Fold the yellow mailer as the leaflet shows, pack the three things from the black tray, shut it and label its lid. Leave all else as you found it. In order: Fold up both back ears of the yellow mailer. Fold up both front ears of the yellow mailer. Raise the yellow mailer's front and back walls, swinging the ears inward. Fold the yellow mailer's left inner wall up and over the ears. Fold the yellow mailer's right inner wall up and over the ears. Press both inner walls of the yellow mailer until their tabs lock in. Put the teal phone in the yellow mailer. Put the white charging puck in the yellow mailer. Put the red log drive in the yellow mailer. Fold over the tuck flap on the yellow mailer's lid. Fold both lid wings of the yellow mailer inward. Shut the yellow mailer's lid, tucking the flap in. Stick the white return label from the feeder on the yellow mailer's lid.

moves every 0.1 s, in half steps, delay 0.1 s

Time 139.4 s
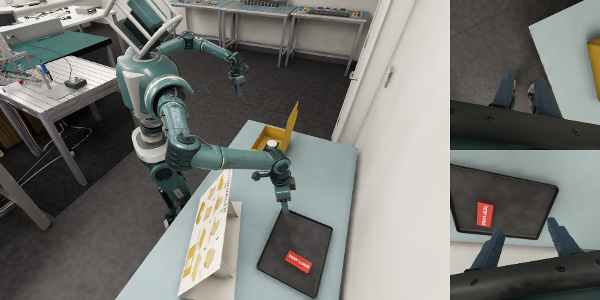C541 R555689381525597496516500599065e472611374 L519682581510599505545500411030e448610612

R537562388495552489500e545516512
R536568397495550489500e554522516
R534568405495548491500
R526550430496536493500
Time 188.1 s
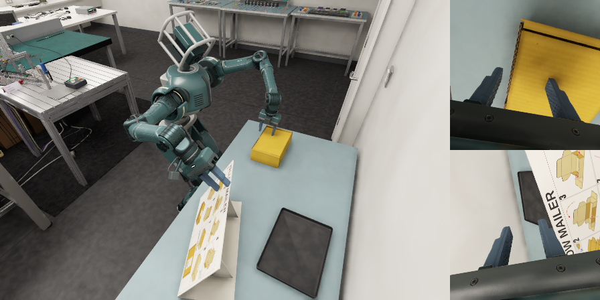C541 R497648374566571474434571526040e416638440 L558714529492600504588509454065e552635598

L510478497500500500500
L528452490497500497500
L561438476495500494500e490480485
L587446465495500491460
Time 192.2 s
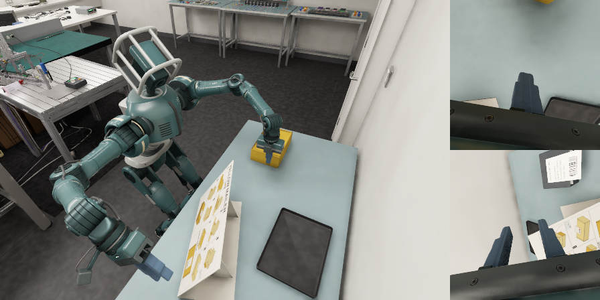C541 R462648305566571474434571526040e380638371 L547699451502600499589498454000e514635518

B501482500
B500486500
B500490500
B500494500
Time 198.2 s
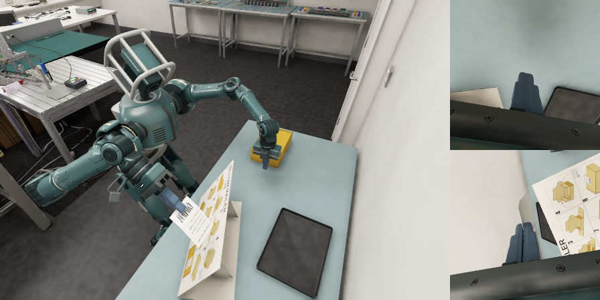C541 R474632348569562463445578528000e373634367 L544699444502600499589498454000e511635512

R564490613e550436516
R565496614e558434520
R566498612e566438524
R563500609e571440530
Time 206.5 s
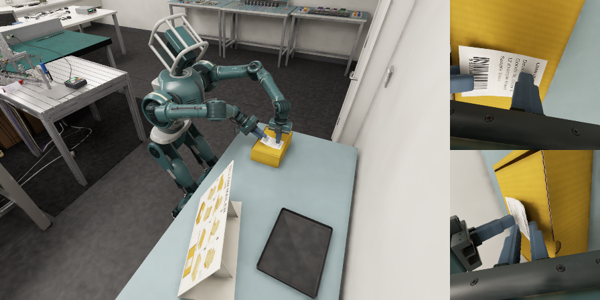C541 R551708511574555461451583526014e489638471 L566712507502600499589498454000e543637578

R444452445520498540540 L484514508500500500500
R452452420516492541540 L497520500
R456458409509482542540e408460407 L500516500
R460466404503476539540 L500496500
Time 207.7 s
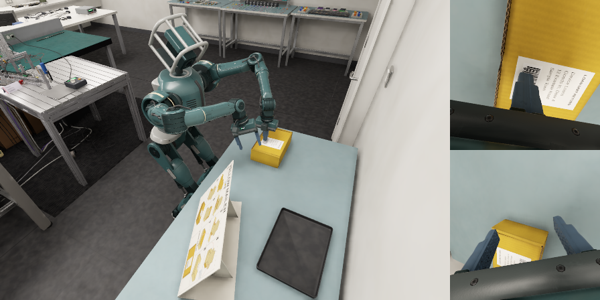C541 R529691473533593483407535510083e453628437 L554715513502600499589497454000e544633584

hold
hold
R500502500
L499506498
L499486498
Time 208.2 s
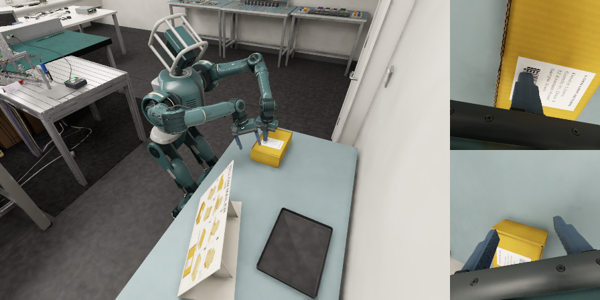C541 R529691473533593483407535510083e453628437 L554715513503600499589497454000e544633584

L503460503500502500540
L518436532499510496540
L533432566496518493540
L543438587497522490540
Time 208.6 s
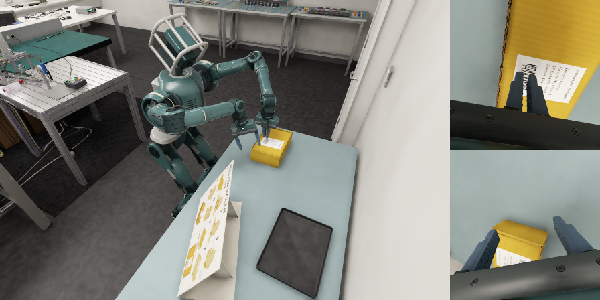C541 R529691473533593483407535510083e453628437 L555708516503600499587496451012e543630588

L539446592497524490540e492474600
L536454594500524490540e486480602
L536458600500524490540e483492605
L534462601500524490532e478500606
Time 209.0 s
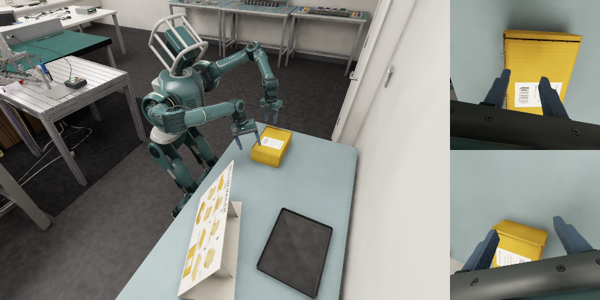C541 R529691473533593483407535510083e453628437 L565695537511599495576488436052e541624615

L531464594498522491500
L518478560499514496500
L508492522500504497500
L500500500502500499500
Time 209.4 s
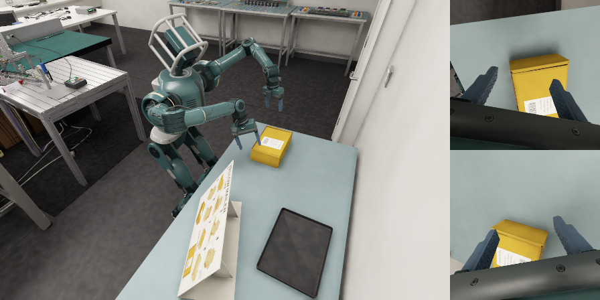C541 R529691473533593483407535510083e453628437 L570689553515598491566483427080e538626629

hold
hold
hold
L502500499
hold
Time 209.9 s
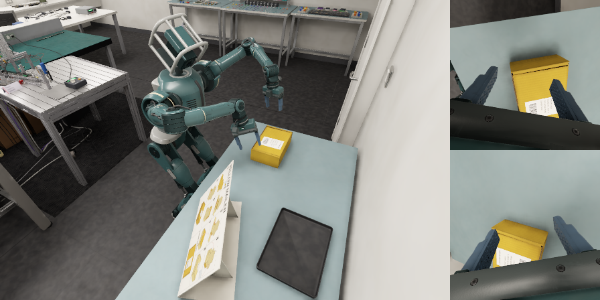C541 R529691473533593483407535510083e453628437 L570689553516598492566483427080e538626629

hold
hold
hold
hold
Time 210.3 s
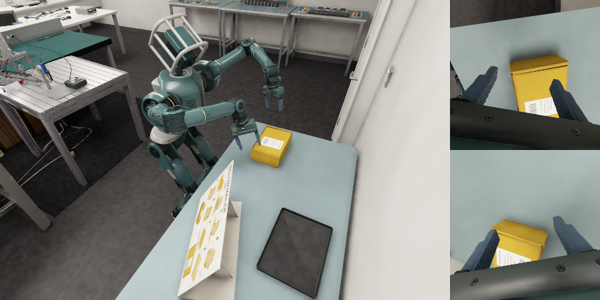C541 R529691473533593483407535510083e453628437 L570689553516598492566484427080e538626628

hold
hold
hold
hold
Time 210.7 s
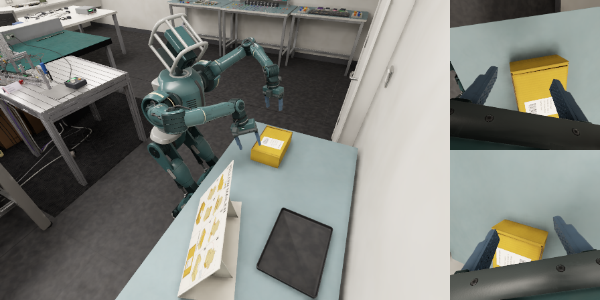C541 R529691473533593483407535510083e453628437 L570689553516598492566484427080e538626628

done
